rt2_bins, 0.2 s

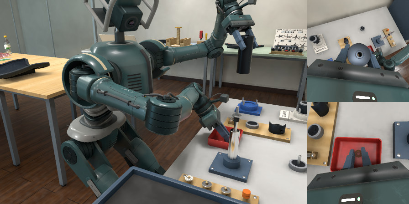R 456 44 802, 63 14 -76, 25 -97 3, 21. L 472 182 1116, 53 -37 -76, -57 -82 0, 49. Base. Camera 610 -804 1245, -45 82 -35, 88 47 -1

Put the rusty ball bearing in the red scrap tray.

0 128 128 127 128 128 128 217 128 128 128 128 128 128 167 128 128 128
